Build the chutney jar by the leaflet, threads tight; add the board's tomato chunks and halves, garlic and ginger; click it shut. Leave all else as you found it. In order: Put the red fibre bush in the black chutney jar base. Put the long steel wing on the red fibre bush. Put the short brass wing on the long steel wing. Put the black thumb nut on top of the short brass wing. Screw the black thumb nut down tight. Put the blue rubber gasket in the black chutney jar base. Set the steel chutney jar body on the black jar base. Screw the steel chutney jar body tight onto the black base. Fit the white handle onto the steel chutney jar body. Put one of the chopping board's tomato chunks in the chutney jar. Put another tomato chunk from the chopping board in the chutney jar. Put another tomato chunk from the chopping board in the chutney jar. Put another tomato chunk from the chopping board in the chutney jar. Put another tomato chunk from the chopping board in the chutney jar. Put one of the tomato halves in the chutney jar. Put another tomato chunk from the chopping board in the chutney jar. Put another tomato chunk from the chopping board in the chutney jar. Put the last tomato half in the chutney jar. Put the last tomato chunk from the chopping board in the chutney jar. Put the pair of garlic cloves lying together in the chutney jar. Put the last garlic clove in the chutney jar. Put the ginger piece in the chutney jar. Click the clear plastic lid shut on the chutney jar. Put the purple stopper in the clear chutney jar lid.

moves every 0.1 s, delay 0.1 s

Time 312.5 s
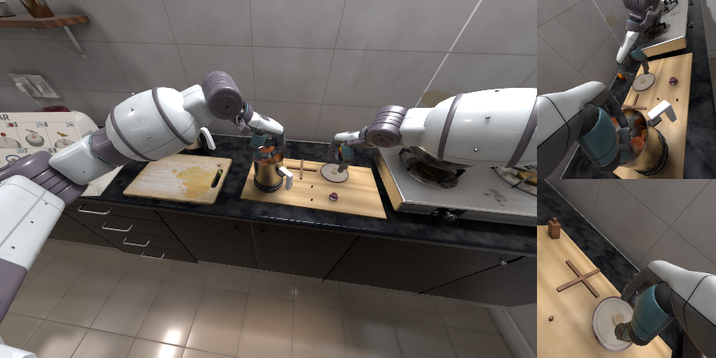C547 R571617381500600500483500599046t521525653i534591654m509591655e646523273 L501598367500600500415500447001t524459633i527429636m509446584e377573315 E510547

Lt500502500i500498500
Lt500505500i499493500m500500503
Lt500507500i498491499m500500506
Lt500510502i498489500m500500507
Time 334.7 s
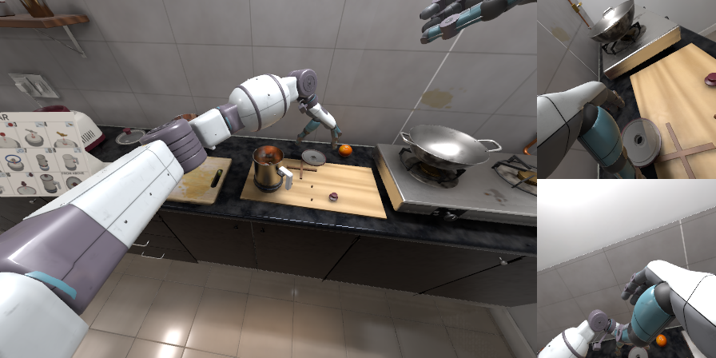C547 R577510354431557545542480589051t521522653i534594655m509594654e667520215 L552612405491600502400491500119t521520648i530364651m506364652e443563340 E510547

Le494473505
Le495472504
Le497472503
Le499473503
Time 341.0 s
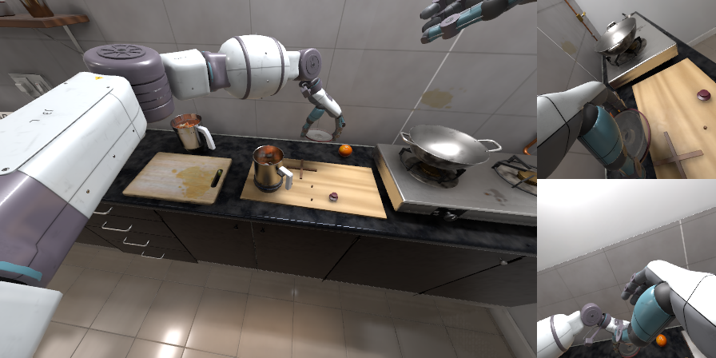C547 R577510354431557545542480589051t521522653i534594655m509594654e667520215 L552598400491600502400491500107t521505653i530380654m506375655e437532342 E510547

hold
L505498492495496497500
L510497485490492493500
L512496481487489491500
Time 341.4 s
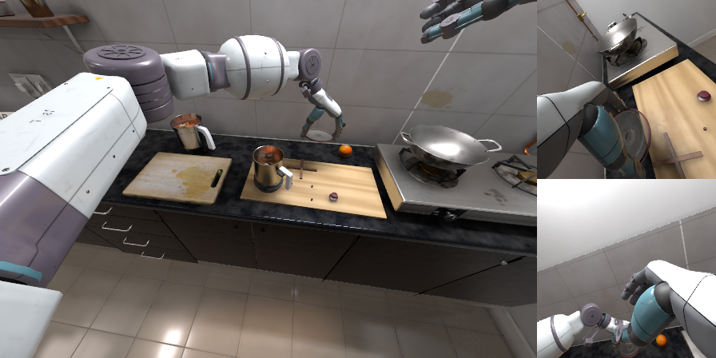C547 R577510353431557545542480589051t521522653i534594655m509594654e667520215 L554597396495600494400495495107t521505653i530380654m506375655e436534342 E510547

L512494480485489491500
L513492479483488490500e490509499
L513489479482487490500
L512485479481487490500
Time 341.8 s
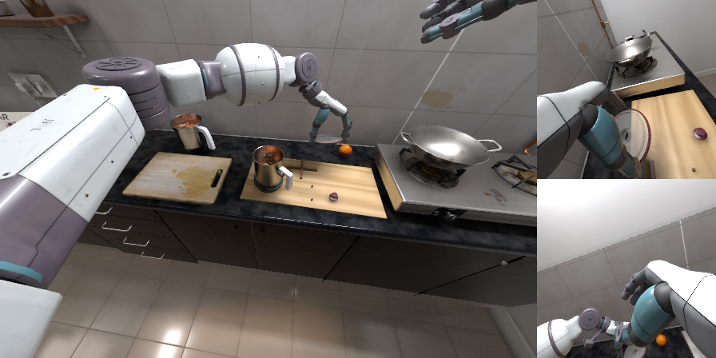C547 R577510354431557545542480589051t521522653i534594655m509594654e667520215 L559594388509596475402504480107t521505653i530380654m506375655e432537342 E510547

L511484479479487490500
L509480480477486489500
L506477482476486489500e482512497
L504475484475487489500e481510496
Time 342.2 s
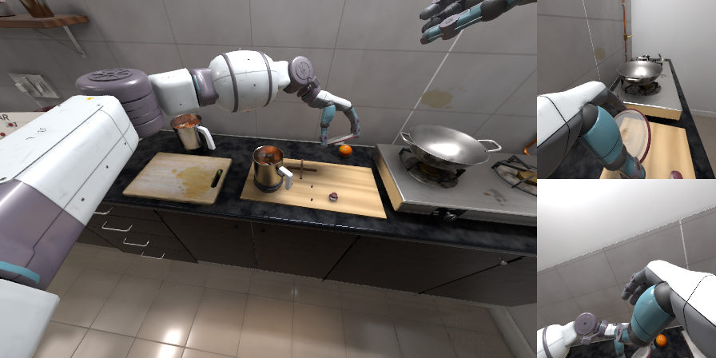C547 R577510354431557545542480589051t521522653i534594655m509594654e667520215 L564586378530582450409508459107t521505653i530380654m506375655e425543341 E510547

L502472485474487490500
L500470487473487490500
L497469490472488490500
L493468492471489491500e481525493
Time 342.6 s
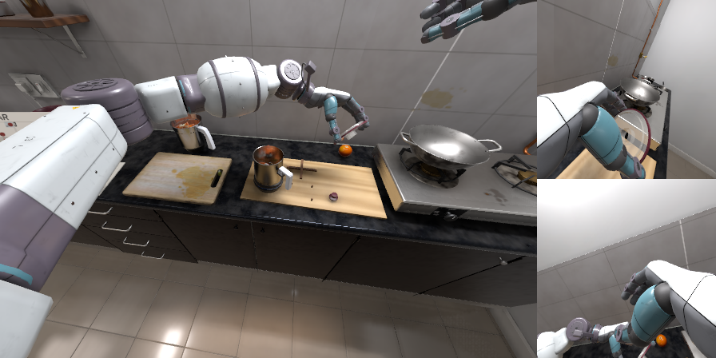C547 R577510353431557545542480589051t521522653i534594655m509594654e667520215 L566572371551553432420500440107t521505653i530380654m506375655e417547339 E510547

L490467494471490491500e481533491
L488468497472491491500e483535490
L486468499472492491500e483531489
L483469500473493491500e483530488
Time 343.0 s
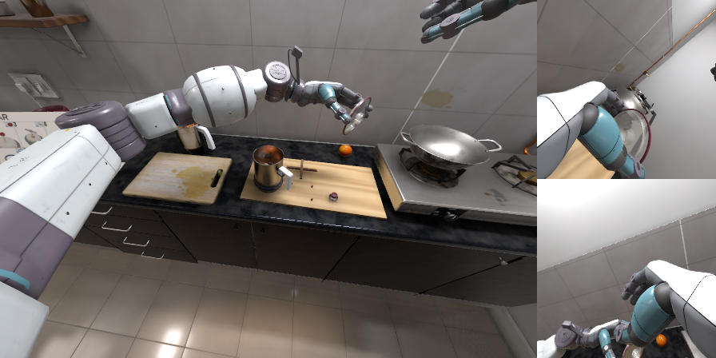C547 R577510353431557545542480589051t521522653i534594655m509594654e667520215 L562556369565516426428482433107t521505653i530380654m506375655e409560335 E510547

L481470501473494491500e485531487
L480473502474496492500e488531487
L480474503475496493500e490530487
L480477504477497493500e491530487
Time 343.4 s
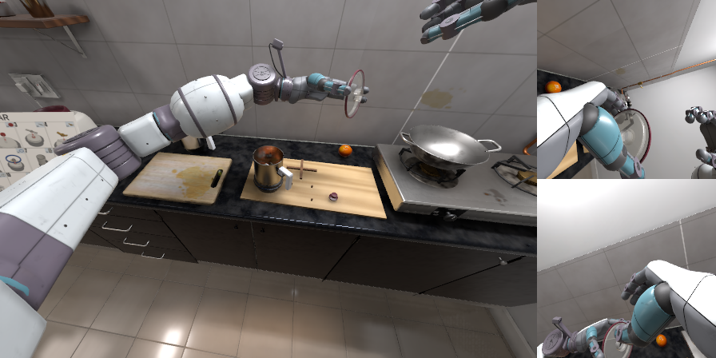C547 R577510354431557545542480589051t521522653i534594655m509594654e667520215 L554543370571481432431465437107t521505653i530380654m506375655e402572330 E510547

L479478504478498493500e490524488
L479480503479498493500e491522488
L480481503481499494500e492518489
L482484503483500495500e494517490
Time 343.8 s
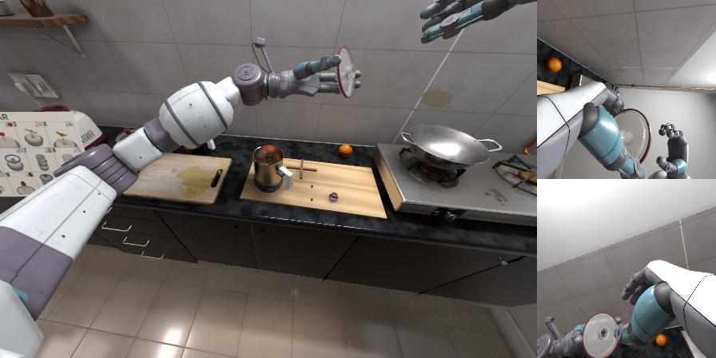C547 R577510353431557545542480589051t521522653i534594655m509594654e667520215 L545531372570453447429451449107t521505653i530380654m506375655e398580325 E510547

L484487503485500495500e495515491
L490493502491500497500e498511494
Le500505497
hold
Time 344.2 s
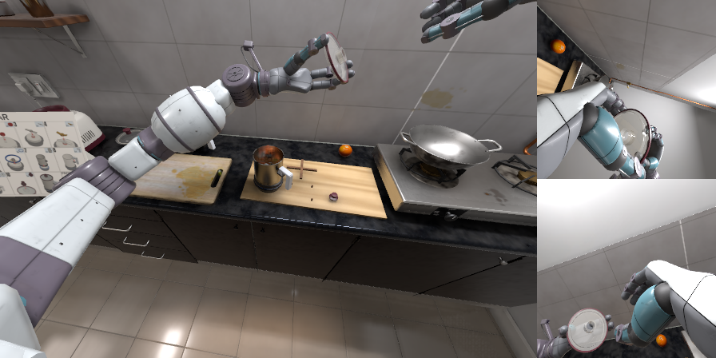C547 R577510354431557545542480589051t521522653i534594655m509594654e667520215 L540527373569443454427447456107t521505653i530380654m506375655e397584322 E510547

hold
hold
hold
R484503509499499499500
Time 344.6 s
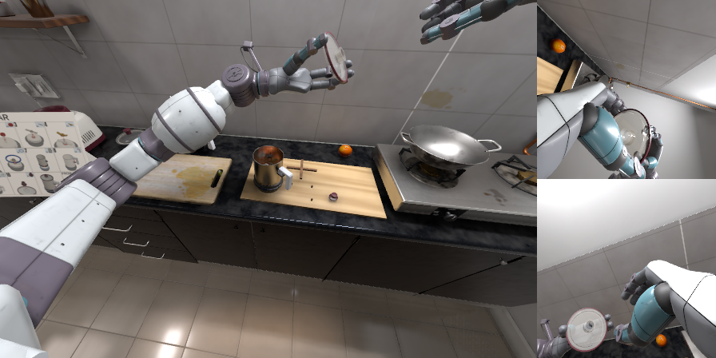C547 R577510354431557545542480589051t521522653i534594655m509594654e667520215 L540527374568443454427447456107t521505653i530380654m506375655e397585322 E510547

R468506518497497499500
R459508523496496498500e489481541
R461508523496496499500e487479538
R466508518497497499500
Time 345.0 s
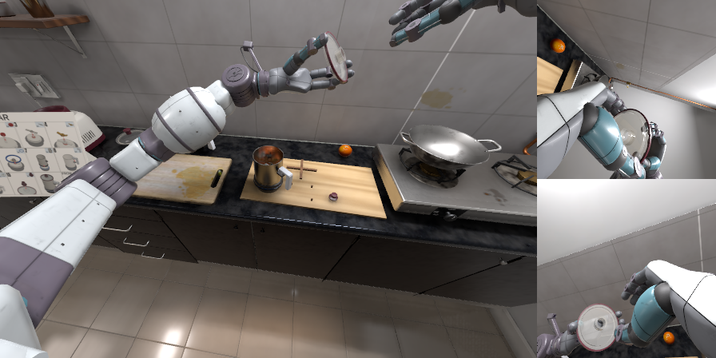C547 R561513363430560538536485592051t521522653i534594655m509594654e664512230 L540527373568443454427447457107t521505653i530380654m506375655e397584322 E510547

R473509513498498499500
R479512509
R484512508
R490509505
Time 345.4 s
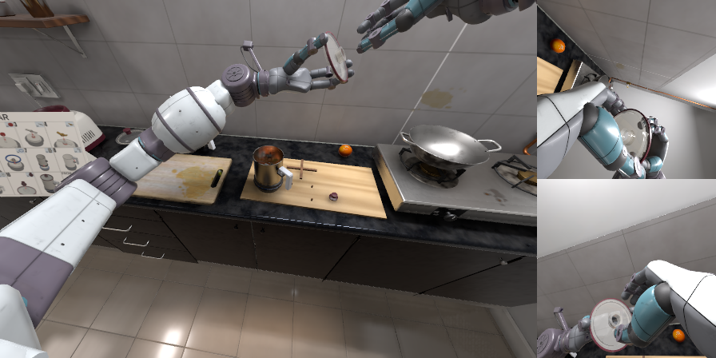C547 R552518367430562536535486592051t521522653i534594655m509594654e660510240 L540527373568443454427447456107t521505653i530380654m506375655e397584322 E510547

R495504503
R499501500
Lt499489502i500510502m500499500
R501500499
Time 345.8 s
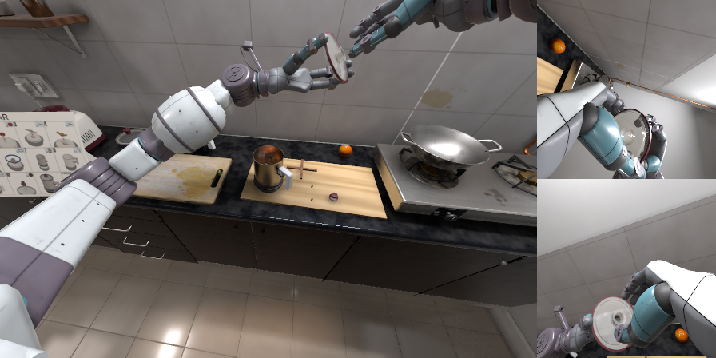C547 R551519367430561536535486592051t521522653i534594655m509594654e660510241 L540527373568443454427447456107t521505653i530380654m506375655e397584322 E510547

hold
R500501501
R496503502 Lt502490501
R492506504
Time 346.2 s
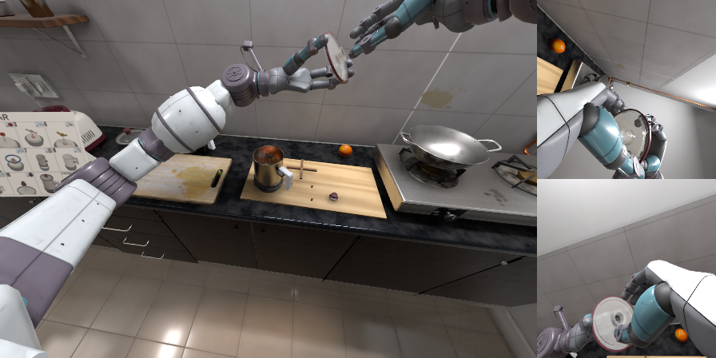C547 R551519368430561536535486592051t521522653i534594655m509594654e660511242 L540527373568443454427447456107t520505653i530380655m506375655e397584322 E510547

R491507504500501500500
R492507504
R493506504
R495505503e497497505
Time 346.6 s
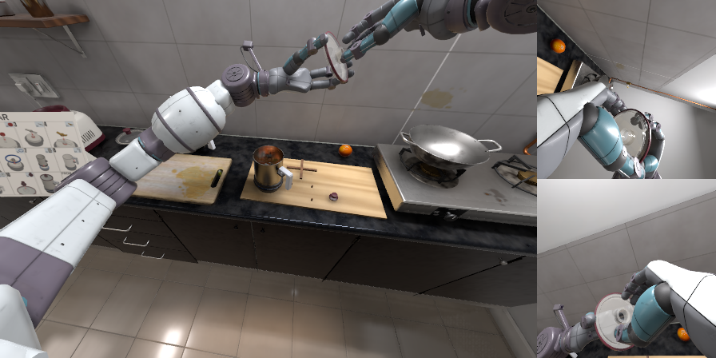C547 R547522370430561537536486592051t521522653i534594655m509594654e658511245 L540527373568443454427447456107t521505653i530380655m506375655e397584322 E510547

R497503502
R498501501
hold
hold
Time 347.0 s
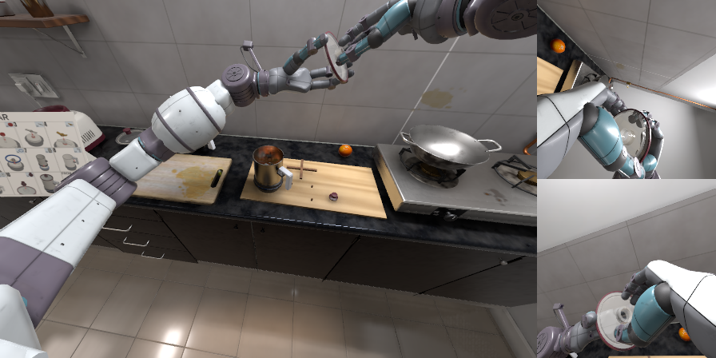C547 R547523370430561537536486592051t521522653i534594655m509594654e658510246 L540527373568443454427447456107t521505653i530380655m506375655e397584322 E510547

hold
Rt500505500i500496500m500497500
Rt500507500i500495500m500495500
Ri500495500
Rt500505500i500495500m500496500
Rt500504500i500495500m500496500
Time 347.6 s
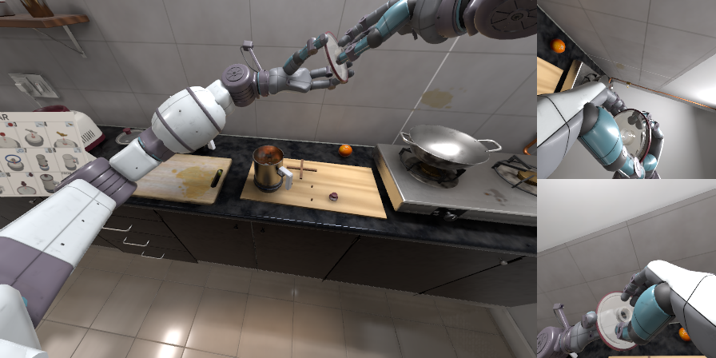C547 R547523370430561537536486592039t521529653i534588655m509589654e658510246 L540527373568443454427447456107t521505653i530380655m506375655e397584322 E510547

Rt500504500i500495500m500496500
Rt500504500i500495500m500496500
Rt500504500i500495500m500496500 Lt502490502i499511501
Rt500499500i500495500m500496500
